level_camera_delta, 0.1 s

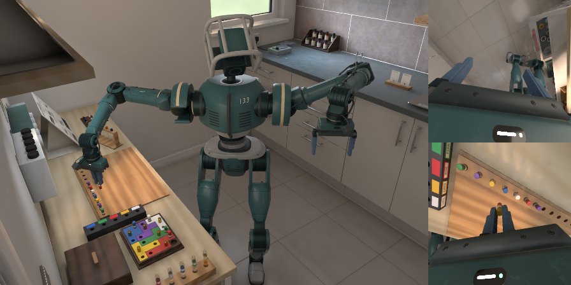R -552 899 1221, -1 100 0, -95 -1 31, 11. L 383 658 1021, 0 100 0, -99 0 14, 110. Base. Camera 1013, -2 51 86, 100 4 0

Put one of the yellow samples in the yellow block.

R544501455500500500496 L500500500 B500500500
